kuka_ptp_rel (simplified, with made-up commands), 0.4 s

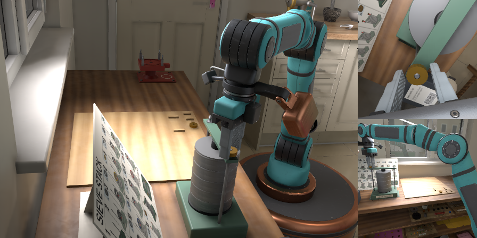R joints -38 24 61 0 95 -84, 713 512 249, 0 0 -100, -85 -53 0, 38. Camera 1098 1099 647, -37 -82 -44, -93 37 7

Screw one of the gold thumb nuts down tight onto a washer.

PTP_REL {A1 0.04, A2 -0.12, A3 0.15, A4 0.02, A5 -0.28, A6 -47.61}
